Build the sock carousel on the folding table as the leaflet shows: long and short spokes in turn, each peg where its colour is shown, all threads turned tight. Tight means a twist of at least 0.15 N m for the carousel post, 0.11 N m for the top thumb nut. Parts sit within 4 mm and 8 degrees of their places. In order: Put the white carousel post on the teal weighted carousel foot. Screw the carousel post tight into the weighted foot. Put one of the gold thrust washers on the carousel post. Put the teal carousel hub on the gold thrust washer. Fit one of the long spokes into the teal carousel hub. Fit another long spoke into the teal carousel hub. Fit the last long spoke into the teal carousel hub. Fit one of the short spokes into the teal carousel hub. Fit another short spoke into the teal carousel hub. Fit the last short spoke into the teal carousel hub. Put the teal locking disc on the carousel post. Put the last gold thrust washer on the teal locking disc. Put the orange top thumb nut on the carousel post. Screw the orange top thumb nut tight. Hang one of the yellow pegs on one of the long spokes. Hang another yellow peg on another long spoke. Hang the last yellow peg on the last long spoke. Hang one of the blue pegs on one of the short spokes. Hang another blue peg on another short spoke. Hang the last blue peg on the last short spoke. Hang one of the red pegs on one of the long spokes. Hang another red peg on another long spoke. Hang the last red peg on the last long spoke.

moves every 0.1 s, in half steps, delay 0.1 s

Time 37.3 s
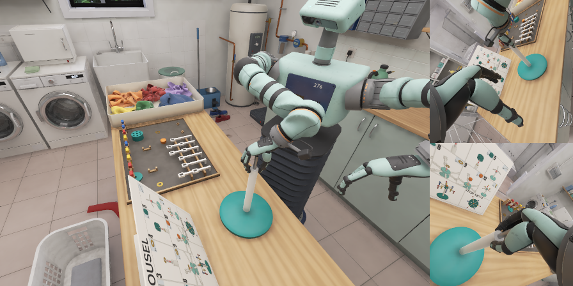C537 R534606359499600500401499514018t511523604i518554606m503553605e530555426 L585585321500600499597500478081t513510603i518411604m503410605e666540356

R498494504500500500500
hold
Rt504513496i499491497m500496498
R501494503500498500500t501504499i500497499m500499499e504492502
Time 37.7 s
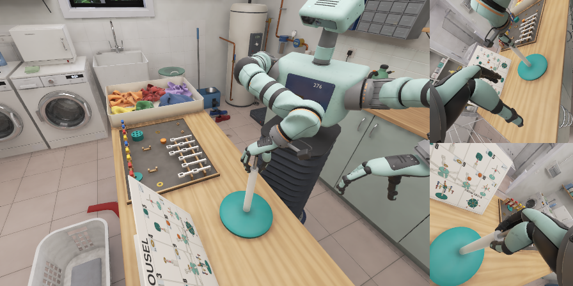C537 R533606359500600500401499514018t512523604i518554606m503552605e530555425 L585585321500600499597500478081t513510603i518411604m503410605e666540356

R499494502500494500500t500499500i500501500m500501500e504488500
R499494502500488500500t500499500i500501500m500501500e498488504
R501496503500476500500t500498500i500502500m500502500
R500498504500442500500t500498500i500502500m500502500
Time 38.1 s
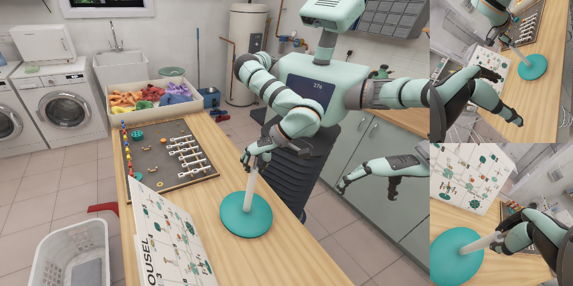C537 R533606359499600501400499504022t511521604i518556606m503555606e529552427 L585585321500600499597500478081t513510603i518411604m503410605e666540356

R500498504501408498500t500495500i500505500m500507500
R500496504501394498500t501497500e407560552
R500496504501392498500t501499500
R500498504499392497500m501501500
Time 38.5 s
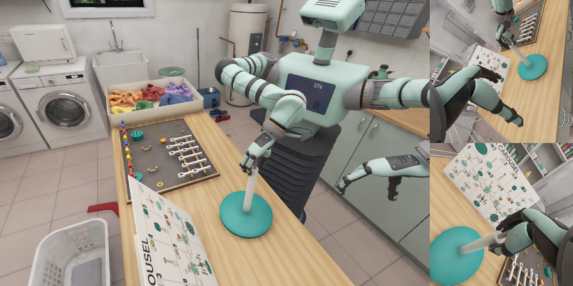C537 R534606359500600501418500442030t512517604i518561606m503561606e514558434 L585585321500600499597500478081t513510603i518411604m503410605e666540356

R500498504499392497500
R500498504500392500500
R500498504500392500500
R498498504501392498500
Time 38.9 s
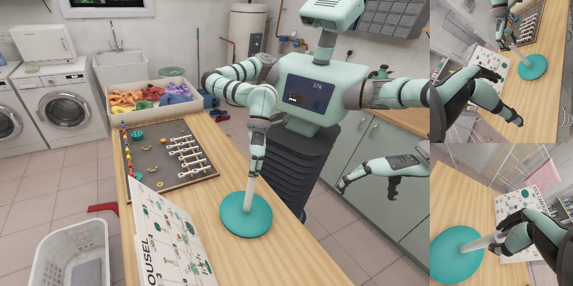C537 R534606359498600501487501401030t512518604i518561606m504561606e501572445 L585585321500600499597500478081t513510603i518411604m503410605e667541356

R496498503500392496500
R499498502500392496500
R501498503501392498500
R501498503501392498500i500499500
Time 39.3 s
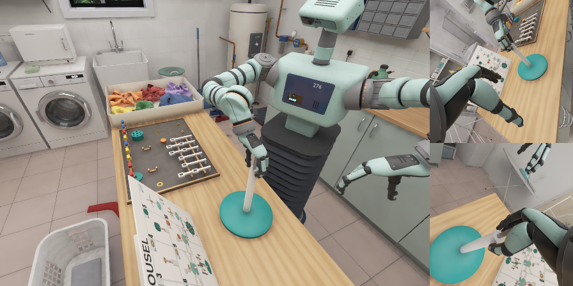C537 R533606359499600501572501431030t512518604i518561606m504561606e504580443 L584585321500600499597500478081t513510603i518411604m503410605e667541356

R501496503501400498500
R503496504500438500500
R504498506500478500500
R501496507
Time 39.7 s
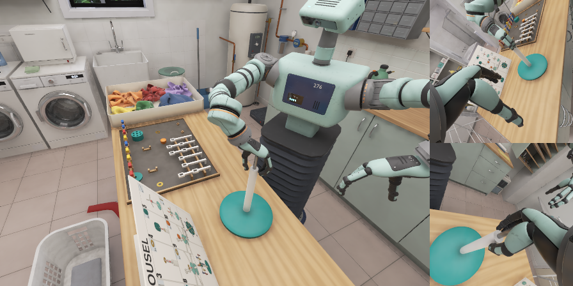C537 R534606359500600500596500472030t512518604i518560606m504561606e513577434 L585585321500600499597500478081t513510603i518411604m503410605e667541356

hold
Rt501503500i500496500m500497500
Rt501505500i500493500m500494500
R499498502
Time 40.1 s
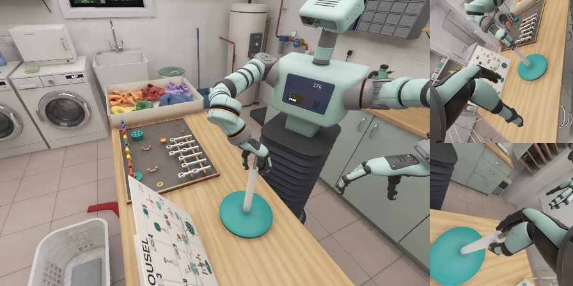C537 R533606360500600500596500472027t512519604i518558606m504559606e513576434 L585585322500600499597500478081t513510603i518411604m503410605e667540356

Rt500504500i500493500m500494500
R500498504499502502500t500504500i500498499m500494500
Rt500501500i499496499m500499500
R497498505500504500500t501508498i499493498m500498499
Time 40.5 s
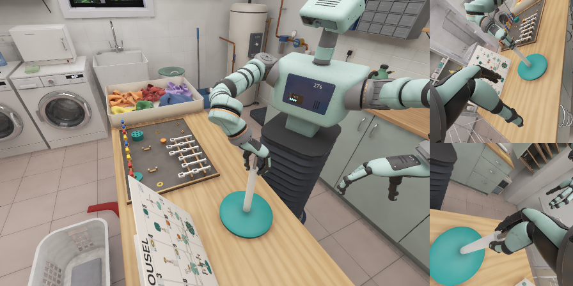C537 R534606359499600500596501471020t513522605i518555606m504554606e513577434 L585585321500600499597500478081t513510603i518411604m503410605e667541356

R497498505500510500500t501514495i499488496m500496497
R498498504500522500500t502517494i499485495m500493497
R498498504500556500500
R498496504500592500500t502516495
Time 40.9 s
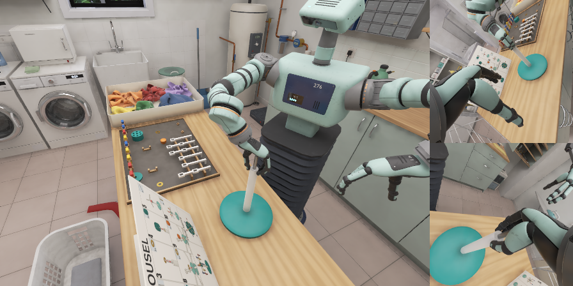C537 R534606359499600501587502451018t513524604i518554606m504554605e508579439 L585585321500600499597500478081t513510603i518411604m503410605e666541356

R498496504497606501500e451506554
R498498504497608501500
R498498504498610499500
R498496504498610499500e494462504
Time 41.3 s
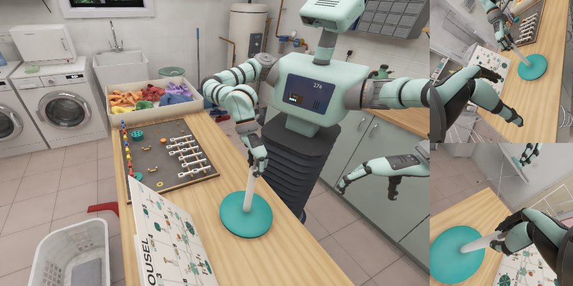C537 R534606359499600502534502406018t513524604i518554606m504554605e501578447 L585585321500600499597500478081t513510603i518411604m503410605e667540356

R498496504497610501500
R498498504497610501500
R498496504497610501500
R498496504499608502500
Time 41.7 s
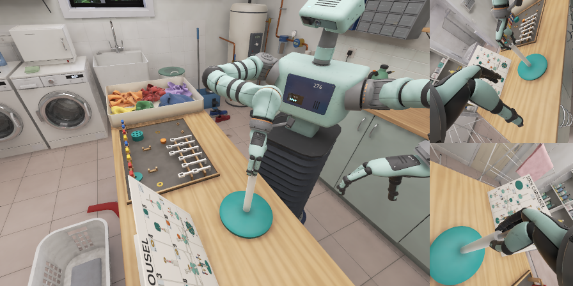C537 R534606359500600501452501412018t513524604i518554606m504554605e502568444 L585585321500600499597500478081t513510603i518411604m503410605e666541356

R498496504499608502500
R498496504499610502500
R498496504499610502500
R498496504499600502500
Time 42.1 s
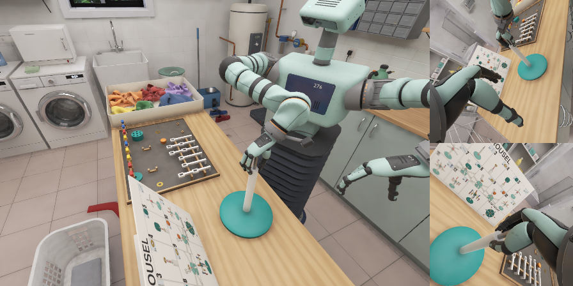C537 R533606359500600501403500476018t513523604i518553606m504553605e518556432 L585585321500600499597500478081t513510603i518411604m503410605e666541356

R500494504499560502500
R500494504499522502500
hold
Ri500488496m500496498
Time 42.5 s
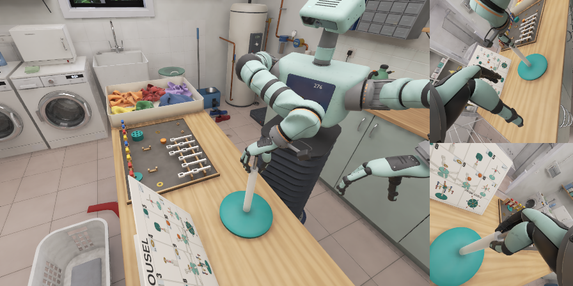C537 R533606359499600501401499515018t512523604i518553606m504553605e531552426 L585585321500600499597500478081t513510603i518411604m503410605e666541356

Rt501513496i500491497m500497498
R500496504498496499500t500504499i500497499m500499499
R500496504498494499500t500499500i499501500m500501500
R500496504500488500500t500499500i499501500
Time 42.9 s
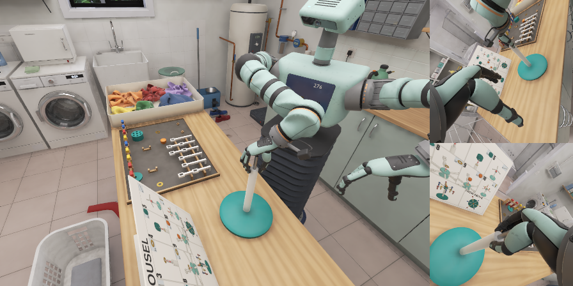C537 R533606359500600500401500513019t512522604i518554606m503554605e531552426 L585585321500600499597500478081t513510603i518411604m503410605e667541356

R500496504500474500500t500498500i499502500m500502500
R500498504500442500500t500498500i500502500m500503500
R500498504501410498500t500495500i500506500m500506500
R500498504501394498500t500496500
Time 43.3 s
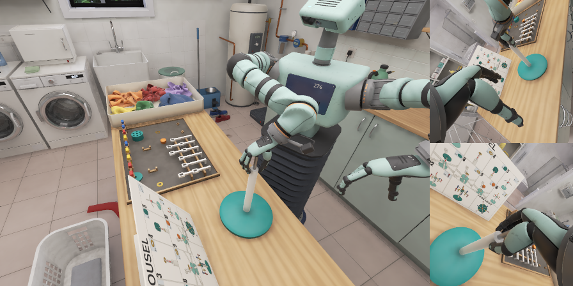C537 R533606359500600501405500470026t513519604i518557606m503557605e519554431 L585585321500600499597500478081t513510603i518411604m503410605e666541356

R499498506500392500500t500499500
R500496504500392500500
R501498503501392498500
R500498504499392497500
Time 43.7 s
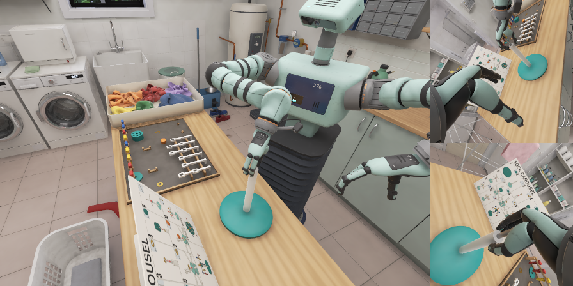C537 R533606359499600501449500414031t513517604i518561606m503561605e506564440 L584585322500600499597500478081t513510603i518411604m503410605e667541356

R500498504499392497500
R498498504501392498500
R498498504501392498500
R499498502500392496500
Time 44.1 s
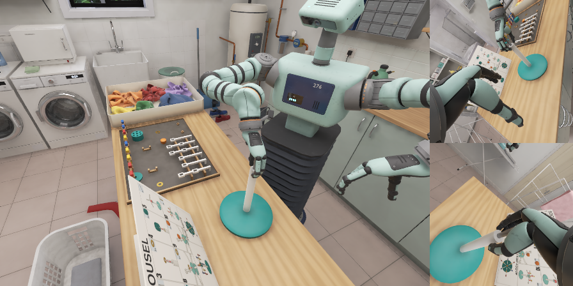C537 R533606360498600501538502408031t513518604i518561606m503561605e500577447 L585585322500600499597500478081t513510603i518411604m503410605e667541356

R501498503500392496500
R501498503501392498500
R501496503500400500500
R503496504498436499500
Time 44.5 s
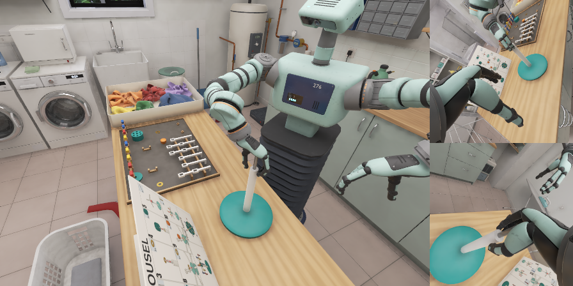C537 R533606359500600501589501455031t513518604i518561606m503561605e507578440 L585585321500600499597500478081t513510603i518411604m503410605e667541356

R503498504500478500500
hold
R499496506
hold
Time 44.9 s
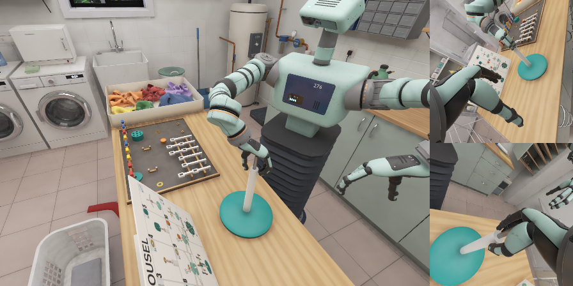C537 R533606359500600500596500472031t513518604i518561606m503561605e513576434 L585585322500600499597500478081t513510603i518411604m503410605e667541356

hold
R503498504t500505500i500493499m500495500
R503498504
Rt500505500i500494500m500495500
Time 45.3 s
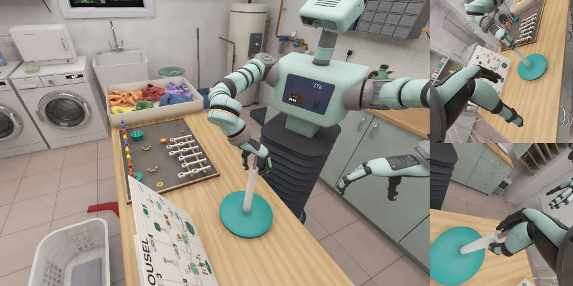C537 R533606359500600500596500472026t513520604i518558605m503558605e513576434 L585585321500600499597500478081t513510603i518411604m503410605e667541356

R500498504499502502500t500504500i500501500m500495500
Rt500499500i500501500m500495500
R500498504500504500500t500501500i500497500m500499500
R500498504500510500500t501507498i500493498m500498498
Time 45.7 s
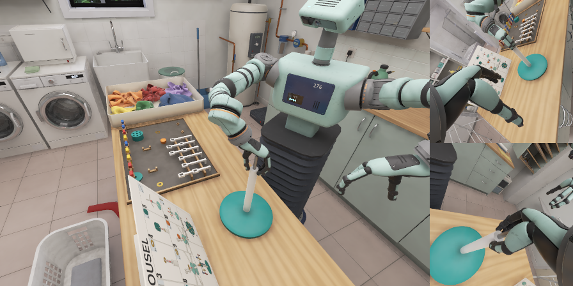C537 R534606359499600500596501471022t513521605i518557605m503554606e513576434 L585585321500600499597500478081t513510603i518411604m503410605e667541356

R500498504500520500500t501514496i500490497m500497498
R498498504500556500500
R498496504498592499500i499492498m500496499
R500496504498606499500t502512497i499491498
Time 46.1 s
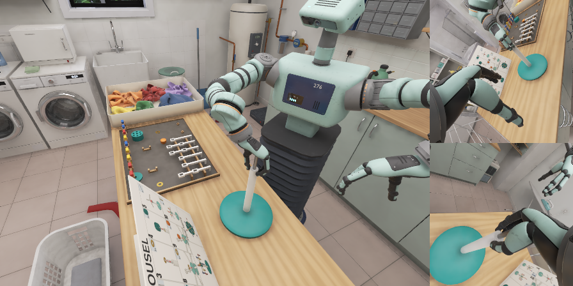C537 R533606359499600501575501434018t512523604i518555605m503554605e504579442 L585585321500600499597500478081t513510603i518411604m503410605e667541356

R500498504498608499500t502514496i499490497
R501498503497608501500t503515496i499488497m501495498
R501496503497608501500t503516495i499487496m501494498e497460501
R499496502498608499500i499488496
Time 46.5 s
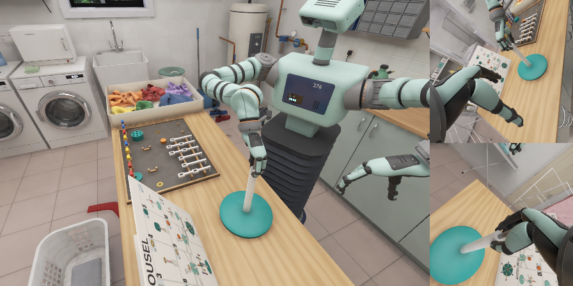C537 R534606359499600501513501401018t512524604i518555606m503554605e499573448 L585585321500600499597500478081t513510603i518411604m503410605e667541356

R499498502498610499500
R499496502499610502500
R499496502499610502500
R499496502499610502500
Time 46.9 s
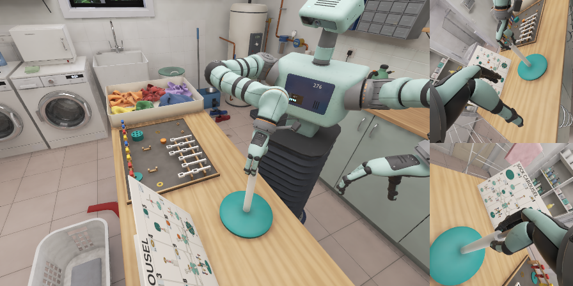C537 R534606359501600500428501430018t512524604i518554605m504554605e508560439 L585585321500600499597500478081t513510603i518411604m503410605e666541356

R498496504501610503500
R498496504501610503500
R498496504501602503500
R500494504501562503500
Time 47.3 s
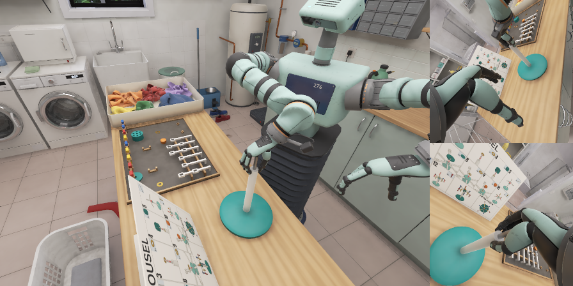C537 R533606359500600500400500505018t512523604i518554605m504554605e529551427 L585585321500600499597500478081t513510603i518411604m503410605e666541356

R500494504499520502500
Rt504514496i499490497m500496498
R500494504499500502500t504511497i499492498m500497499
Rt504513497
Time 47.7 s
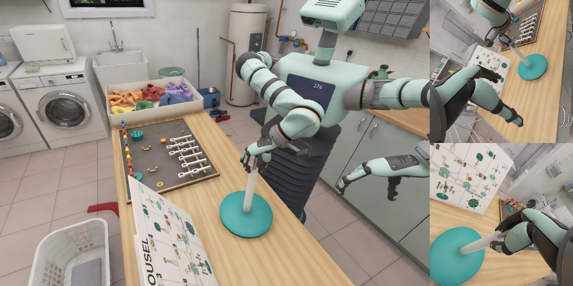C537 R533606359500600500401500514018t513523604i518554605m504554605e532551426 L584585322500600499597500478081t513510603i518411604m503410605e666541356

Rt503510497i499493498
R499496502500498500500t501503499i500497499m500499499
R498496504500494500500t500499500i500500499m500500499
R500496504500488500500t500499500i500501500m500501500
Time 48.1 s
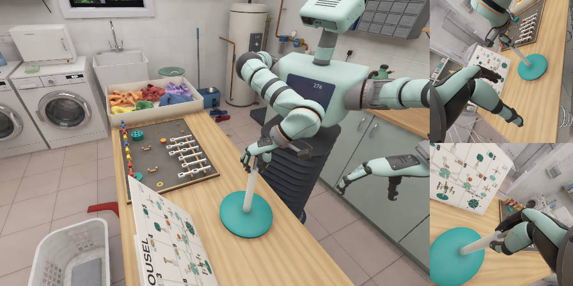C537 R533606359499600500401499513019t513522604i518555605m503554605e532551426 L585585321500600499597500478081t513510603i518411604m503410605e666541356

R501496503500476500500t500499500i500502500m500502500
R500498504501442498500t500498500i500502500m500503500
R500498504501408498500t500496500i500504500m500504500
R500498504500394500500t500497500m500504500
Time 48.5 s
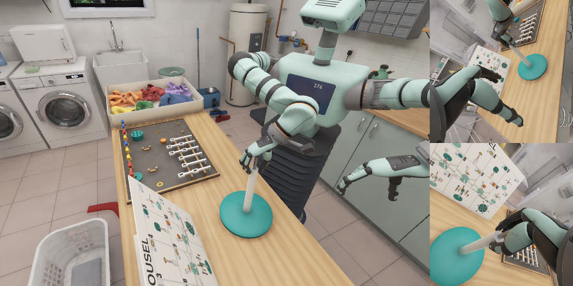C537 R534606359500600501402500479024t513520604i519557605m503557605e525551429 L585585321500600499597500478081t513510603i518411604m503410605e666541356

R499498506500392500500
R500498504501392498500
R500498504501392498500i499501500
R500498504499392497500
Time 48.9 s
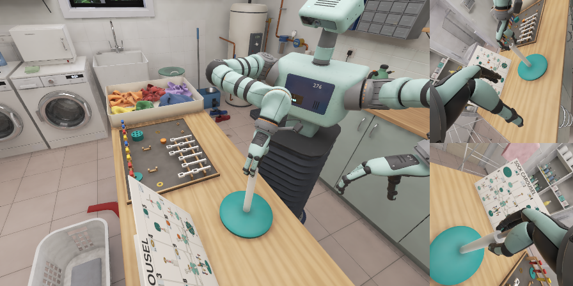C537 R534606359499600501449501414029t513518604i518560605m503560605e506561440 L584585322500600499597500478081t513510603i518411604m503410605e667541356

R500498504499392497500
R498498504499392497500
R498498504501392498500
R499498502501392498500
